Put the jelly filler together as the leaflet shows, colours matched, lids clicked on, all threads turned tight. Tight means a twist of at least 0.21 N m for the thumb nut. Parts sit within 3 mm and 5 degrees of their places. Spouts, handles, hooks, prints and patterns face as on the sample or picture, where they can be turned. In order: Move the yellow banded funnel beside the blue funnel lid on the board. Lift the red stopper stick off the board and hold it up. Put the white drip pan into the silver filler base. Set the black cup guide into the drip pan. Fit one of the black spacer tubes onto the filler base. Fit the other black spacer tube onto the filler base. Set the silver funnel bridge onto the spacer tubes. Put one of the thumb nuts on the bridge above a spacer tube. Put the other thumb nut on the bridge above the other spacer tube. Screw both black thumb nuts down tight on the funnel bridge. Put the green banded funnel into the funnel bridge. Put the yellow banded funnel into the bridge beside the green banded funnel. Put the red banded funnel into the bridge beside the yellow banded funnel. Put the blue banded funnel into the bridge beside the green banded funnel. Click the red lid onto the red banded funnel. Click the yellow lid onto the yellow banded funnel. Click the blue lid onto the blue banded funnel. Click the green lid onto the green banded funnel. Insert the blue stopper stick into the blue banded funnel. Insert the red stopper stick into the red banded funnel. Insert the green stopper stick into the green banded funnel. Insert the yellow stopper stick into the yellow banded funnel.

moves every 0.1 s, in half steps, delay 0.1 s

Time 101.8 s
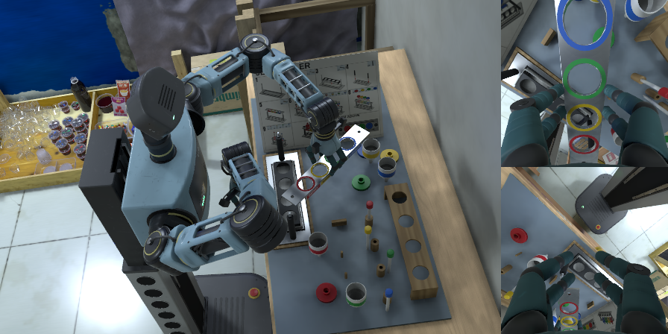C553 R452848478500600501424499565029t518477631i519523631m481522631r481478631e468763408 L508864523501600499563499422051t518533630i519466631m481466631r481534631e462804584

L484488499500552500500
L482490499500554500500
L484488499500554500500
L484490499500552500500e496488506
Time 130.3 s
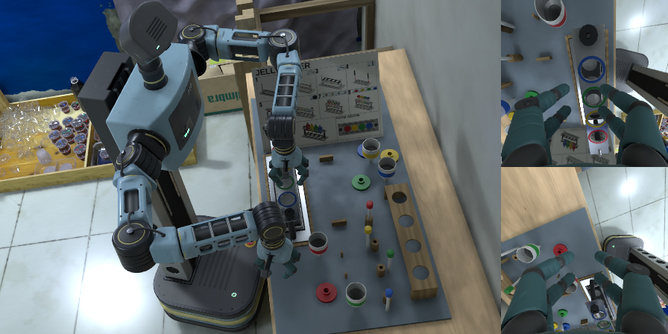C553 R471847429500600500404500527028t518478631i519522631m481522631r481478631e395789417 L481855512502600499400502502041t519529631i519472631m481471631r481529631e484801589

L508460647502470502500
L510460649502470502500
L510460649502470502500
L510460649502468500500
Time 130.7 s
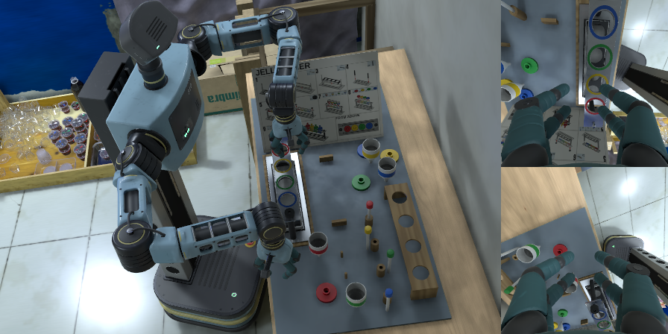C553 R471847428500600500404500527028t518478631i519522631m481522631r481478631e395789417 L483849534501600499401501486041t519529631i519471631m481471631r481529631e484799611

L510460649502468500500
L510460649502468500500
L510460649502470502500e429486630
L510462649502470502500
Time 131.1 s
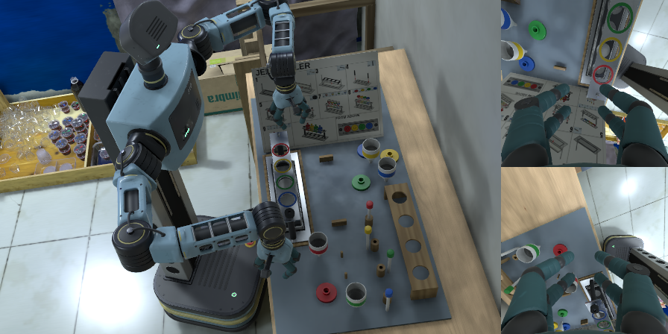C553 R471847428500600500404500527028t518478631i519522631m481522631r481478631e395789417 L485841560502600499406501467041t519529631i519471631m481471631r481529631e475797633

L510460647502470502500
L508460647502470502500
L508460647502470500500
L510460647502470500500
